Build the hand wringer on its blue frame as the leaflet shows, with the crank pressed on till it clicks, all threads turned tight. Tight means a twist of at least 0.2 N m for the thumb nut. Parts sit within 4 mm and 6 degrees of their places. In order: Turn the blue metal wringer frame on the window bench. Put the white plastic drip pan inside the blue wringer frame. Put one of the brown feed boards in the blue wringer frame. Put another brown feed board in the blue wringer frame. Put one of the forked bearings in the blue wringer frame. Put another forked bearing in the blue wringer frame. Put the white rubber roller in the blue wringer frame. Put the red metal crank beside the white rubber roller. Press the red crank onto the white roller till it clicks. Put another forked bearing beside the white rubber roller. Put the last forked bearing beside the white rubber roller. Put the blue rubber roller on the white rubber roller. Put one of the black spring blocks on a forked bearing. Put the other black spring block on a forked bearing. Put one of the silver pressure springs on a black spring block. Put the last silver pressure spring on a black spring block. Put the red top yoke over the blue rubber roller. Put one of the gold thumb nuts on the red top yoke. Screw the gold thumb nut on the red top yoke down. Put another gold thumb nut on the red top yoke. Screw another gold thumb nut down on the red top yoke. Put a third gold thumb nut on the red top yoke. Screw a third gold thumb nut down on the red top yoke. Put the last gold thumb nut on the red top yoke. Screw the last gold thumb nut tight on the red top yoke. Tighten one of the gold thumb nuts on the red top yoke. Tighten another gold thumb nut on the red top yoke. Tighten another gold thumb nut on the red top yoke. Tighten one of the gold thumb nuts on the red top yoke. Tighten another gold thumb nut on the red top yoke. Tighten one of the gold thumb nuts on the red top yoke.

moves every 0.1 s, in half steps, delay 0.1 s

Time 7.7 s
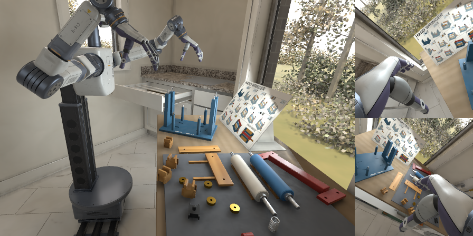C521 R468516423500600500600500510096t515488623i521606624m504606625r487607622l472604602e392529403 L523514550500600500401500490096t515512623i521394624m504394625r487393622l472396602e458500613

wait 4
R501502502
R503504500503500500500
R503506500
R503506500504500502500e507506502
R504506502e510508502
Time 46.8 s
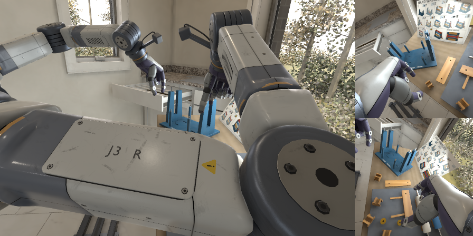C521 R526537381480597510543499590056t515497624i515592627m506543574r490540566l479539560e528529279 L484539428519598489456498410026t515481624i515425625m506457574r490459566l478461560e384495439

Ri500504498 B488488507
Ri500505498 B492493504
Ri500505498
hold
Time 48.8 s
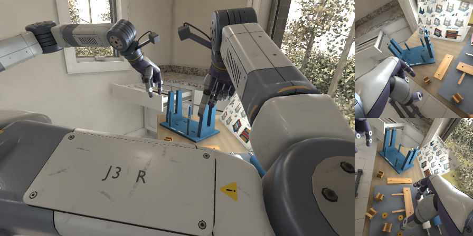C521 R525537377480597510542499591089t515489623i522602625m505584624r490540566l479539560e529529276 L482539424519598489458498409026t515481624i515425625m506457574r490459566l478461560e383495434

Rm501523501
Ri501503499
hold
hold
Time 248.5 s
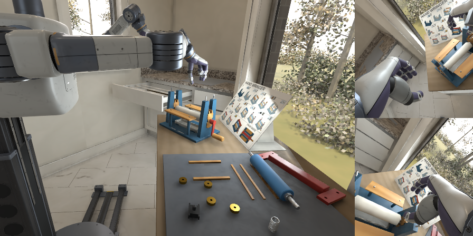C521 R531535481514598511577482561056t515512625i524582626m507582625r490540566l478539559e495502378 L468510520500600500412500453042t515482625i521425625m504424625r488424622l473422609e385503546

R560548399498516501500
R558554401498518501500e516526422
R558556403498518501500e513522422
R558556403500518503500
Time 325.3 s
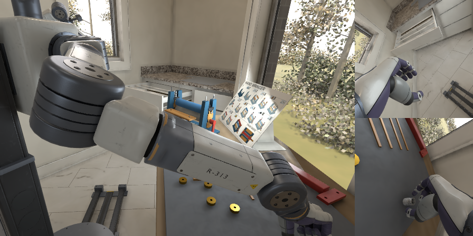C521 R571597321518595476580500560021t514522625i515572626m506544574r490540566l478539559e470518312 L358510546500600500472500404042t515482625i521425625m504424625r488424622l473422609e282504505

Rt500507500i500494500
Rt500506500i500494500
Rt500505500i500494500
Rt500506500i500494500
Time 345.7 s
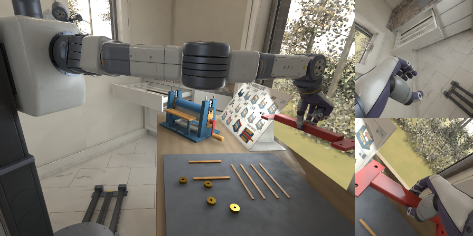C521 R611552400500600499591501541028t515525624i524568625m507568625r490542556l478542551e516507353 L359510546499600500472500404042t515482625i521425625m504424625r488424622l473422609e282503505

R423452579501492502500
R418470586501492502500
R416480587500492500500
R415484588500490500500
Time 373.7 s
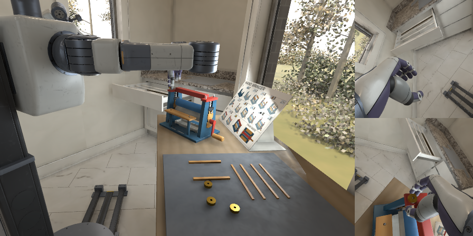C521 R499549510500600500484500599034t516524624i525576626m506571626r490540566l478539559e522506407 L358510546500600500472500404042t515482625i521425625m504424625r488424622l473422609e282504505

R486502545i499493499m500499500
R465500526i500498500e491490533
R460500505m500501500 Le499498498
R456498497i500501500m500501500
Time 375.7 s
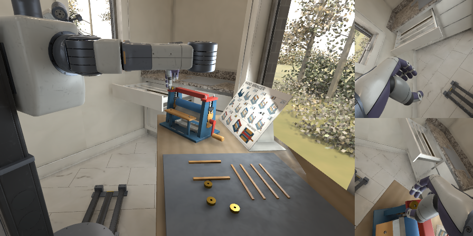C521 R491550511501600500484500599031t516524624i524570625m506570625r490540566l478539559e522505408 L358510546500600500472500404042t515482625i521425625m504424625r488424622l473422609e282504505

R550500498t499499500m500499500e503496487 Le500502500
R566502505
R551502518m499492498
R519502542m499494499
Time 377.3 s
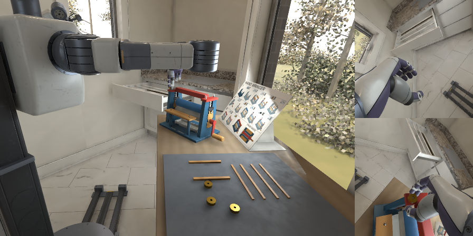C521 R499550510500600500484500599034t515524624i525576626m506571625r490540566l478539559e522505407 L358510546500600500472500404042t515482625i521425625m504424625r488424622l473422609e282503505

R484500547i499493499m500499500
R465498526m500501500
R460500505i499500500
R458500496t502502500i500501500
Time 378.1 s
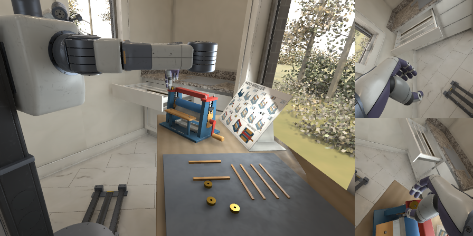C521 R491550511501600500484501599030t516524624i524569625m506569625r490540566l478539559e522504408 L358510546500600500472500404042t515482625i521425625m504424625r488424622l473422609e282504505

R550500498t499499500
R565502504
R556504498m499493498
R537502495m500494499
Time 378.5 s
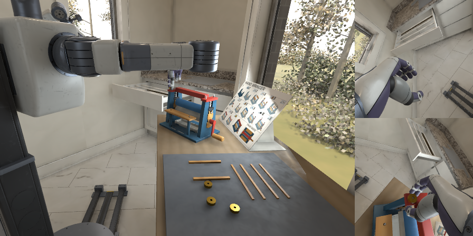C521 R499550510500600500484500599034t516524624i525576626m506571625r490540566l478539559e523505406 L358510546500600500472500404042t515482625i521425625m504424625r488424622l473422609e282504505

Ri498492499m500499500
Ri499491499m500501500
R502500499i499491499
Ri499490499
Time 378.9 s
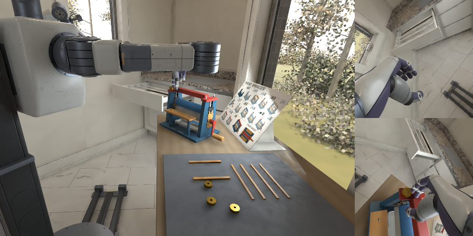C521 R502550509501600500484500599033t515524624i524574626m506570625r490540566l478539559e523505405 L358510546500600500472500404042t515482625i521425625m504424625r488424622l473422609e282504505

hold
Ri500492499
hold
hold
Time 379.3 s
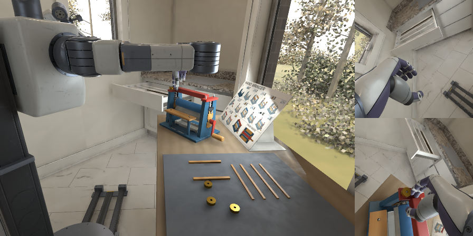C521 R502550510501600500485500599031t515524624i523569626m506570625r490540566l478539559e523505406 L359510546499600500472500404042t515482625i521425625m504424625r488424622l473422609e282504505

Rm500499500
R494500505
R484500531
R473502548i500495498
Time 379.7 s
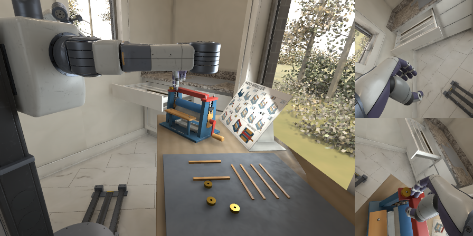C521 R502550510501600500485500599030t515524624i523567625m506570625r490540566l478539559e522505407 L359510546499600500472500404042t515482625i521425625m504424625r488424622l473422609e282504505

R462500536i500499499
R460502512i500503500
R459500497i500505501e498490507
R460500489t504504500i501505501
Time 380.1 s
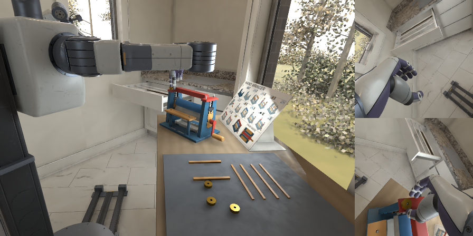C521 R496550515501600499485501599033t511519625i523566624m506570625r490540566l478539559e521505413 L359510546499600500472500404042t515482625i521425625m504424625r488424622l473422609e282504505

R469498466t506507500
R488500450t505508499
R519500464t501503499
R545500492t499500500
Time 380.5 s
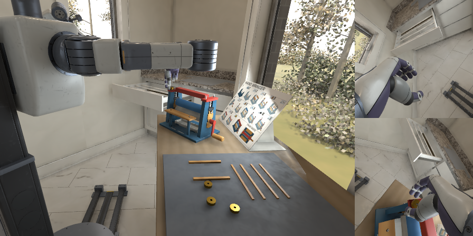C521 R491550509501600500484500599030t516525624i524569625m506571626r490540566l478539559e522505407 L358510546500600500472500404042t515482625i521425625m504424625r488424622l473422609e282504505

R562502503t499498500
R559504511m499492498
R527502532m499493498
R495502548i498492499m500498500
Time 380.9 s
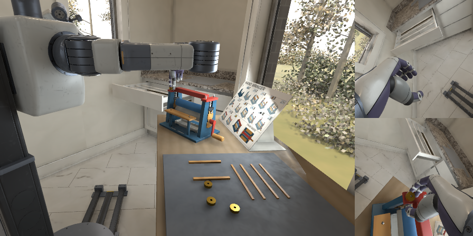C521 R500550511501600500484500599033t516524624i525575626m506569625r490540566l478539559e522506408 L358510546500600500472500404042t515482625i521425625m504424625r488424622l473422609e282504505

R470500535m500501501
R462500510i499499500e496492517
R459500497t500501500i500501500m500501500e498488504
R457500489t504503500
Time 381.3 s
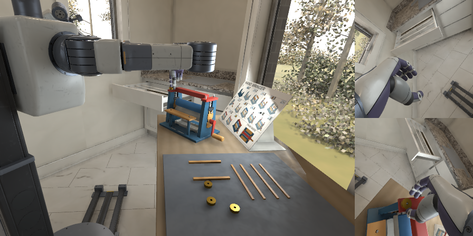C521 R496550516501600499484501599034t510520624i523569625m506569626r490540566l478539559e521504413 L359510546499600500472500404042t515482625i521425625m504424625r488424622l473422609e282503505

R468500464t506506500
R487498449t506508500
R520500465t502503500
R545500492t499500500
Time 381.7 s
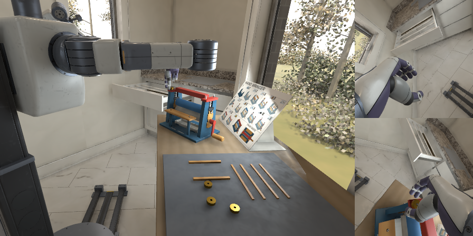C521 R491550509501600500484500599031t516525624i524570625m506572626r490540566l478539559e522504407 L358510546500600500472500404042t515482625i521425625m504424625r488424622l473422609e282504505

R562502503
R557502510m499492498
R529502533m499493498
R495500548i498492499m500498500
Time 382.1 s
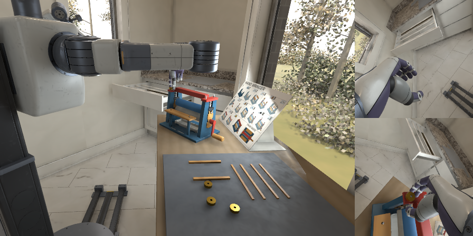C521 R500550511500600500484501599033t515524624i525575626m506569625r490540566l478539559e522505408 L358510546500600500472500404042t515482625i521425625m504424625r488424622l473422609e282504505

R470500535i499496500m500501501
R462500510i500499500
R459500497i500501500m500501500e498488504
R457500489t505503500e500492500
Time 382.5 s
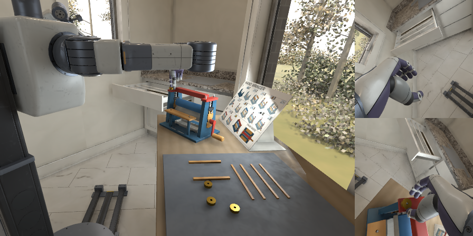C521 R496550516501600499484501599034t510520624i524569625m506569626r490540566l478539559e521505413 L359510546499600500472500404042t515482625i521425625m504424625r488424622l473422609e282504505

R468498464t507506500e507494471
R487500449t507508499
R520500465t502503500
R543500493t499500500
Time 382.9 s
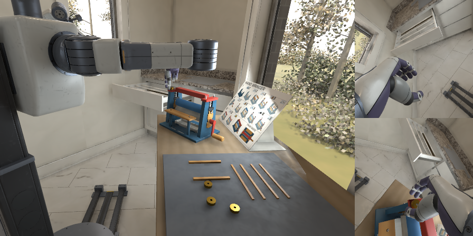C521 R491550509501600500484500599031t517525624i523570625m506572626r490540566l478539559e522504407 L358510546500600500472500404042t515482625i521425625m504424625r488424622l473422609e282504505

R562502503
R557502510m499492498
R528502531m500493498
R495502548i499492499m500499500
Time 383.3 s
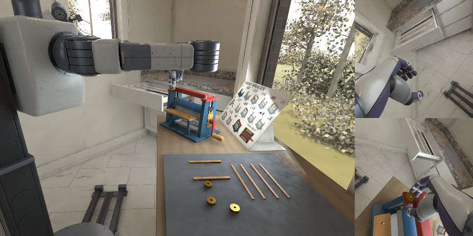C521 R500550511500600500484500599033t515524624i524575626m506569625r490540566l478539559e522505408 L358510546500600500472500404042t515482625i521425625m504424625r488424622l473422609e282504505

R468500537t500499500i500496500
R462500510i500499500
R459498497i500501500m500501500
R459498487t505503500e500488497
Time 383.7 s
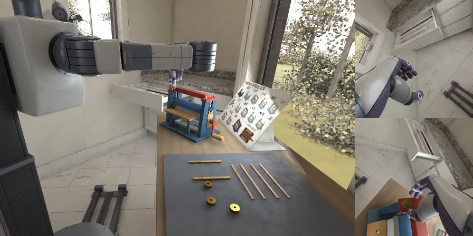C521 R496551516501600499484501599034t510520624i524569625m506569625r490540566l478539559e521505413 L359510546499600500472500404042t515482625i521425625m504424625r488424622l473422609e282504505

R468498464t506506500
R488500450t506508499
R519502464t501503499
R545500492t499500500
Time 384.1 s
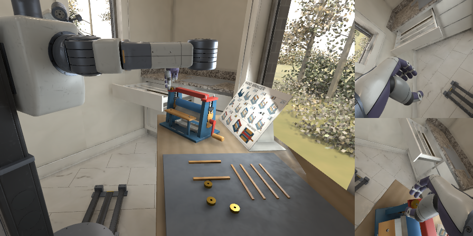C521 R491550509501600500484500599031t517525624i524570625m506572626r490540566l478539559e522504407 L358510546500600500472500404042t515482625i521425625m504424625r488424622l473422609e282504505

R562502503
R557502510m499492498
R528502531m499493499
R495502548i498492499m500498500
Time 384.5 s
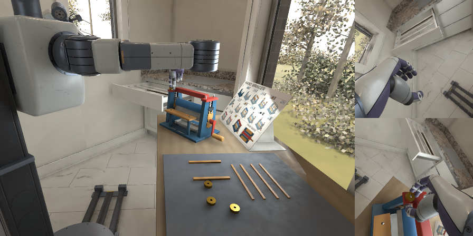C521 R500550511500600500484500599033t515524624i525575626m506570625r490540566l478539559e522505408 L358510546500600500472500404042t515482625i521425625m504424625r488424622l473422609e282504505

R470500535m500501500
R460500512i500499500
R459498497i500501500
R459500487t505503500
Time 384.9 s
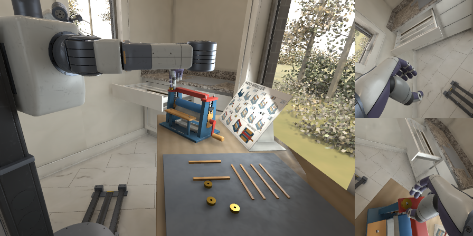C521 R496550516501600499484501599033t508521624i523569625m506569625r490540566l478539559e521505413 L359510546499600500472500404042t515482625i521425625m504424625r488424622l473422609e282504505

R465498464t510505500e507492471
R484498449t509507499
R518498465t503503499
R545502492t499500500
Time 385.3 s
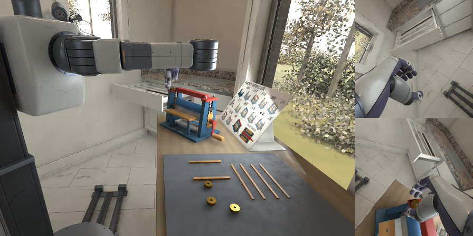C521 R491550509501600500484500599031t517525624i523570625m506571625r490540566l478539559e522504407 L358510546500600500472500404042t515482625i521425625m504424625r488424622l473422609e282504505

R563502505
R561504512m498492499
R531504531m499492499
R494502546i499493499m500498500
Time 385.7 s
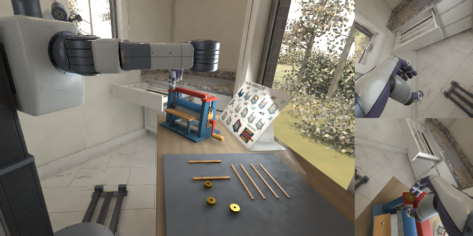C521 R500550511500600500484500599033t516524624i524574626m506570625r490540566l478539559e522505408 L358510546500600500472500404042t515482625i521425625m504424625r488424622l473422609e282504505

R468498534m500501500
R460500512i500499500
R460500499m500501500e498488504
R460500489e500490497
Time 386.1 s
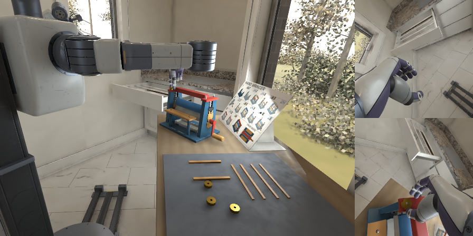C521 R496551516501600499484501599034t510520624i523569625m506569625r490540566l478539559e521504413 L359510546499600500472500404042t515482625i521425625m504424625r488424622l473422609e282504505

R465498464t508506500i500501500
R484498449t508508500
R518500465t503503500
R545500492t499500500
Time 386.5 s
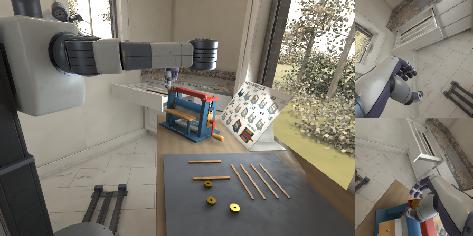C521 R491550509501600500484500599031t517525624i523570625m506571626r490540566l478539559e522504407 L358510546500600500472500404042t515482625i521425625m504424625r488424622l473422609e282504505

R562502503
R559502506m499493498
R517504512i499496500m500493498
R477502516i499492500m500498500
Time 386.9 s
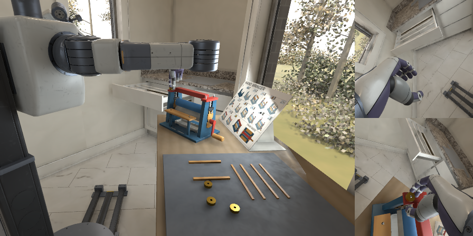C521 R500550510500600500484500599033t515524624i524576626m506570625r490540566l478539559e522505407 L358510546500600500472500404042t515482625i521425625m504424625r488424622l473422609e282504505

R467500514i499492499m500500501
hold
R497500503i500499500m500501500
Ri500502500
